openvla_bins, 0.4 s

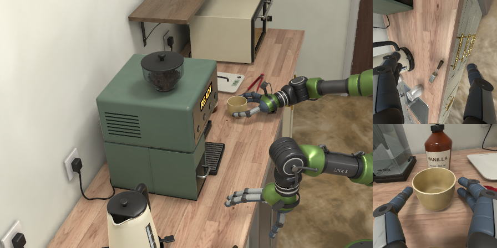R 200 -65 1930, -91 11 41, 28 -56 78, 89, tips 0 -53 146, 12 53 147, -12 53 147. L 175 247 1355, -54 56 63, 78 62 11, 126, tips 0 75 145, 12 -74 147, -12 -74 147. Camera 1077, -7 -83 -56

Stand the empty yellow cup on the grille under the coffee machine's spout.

126 128 129 128 128 128 112 128 136 128 128 122 128 128 122 128 128 128 128 128 128 128 255 128 128 128 128 128 128 128 128 128
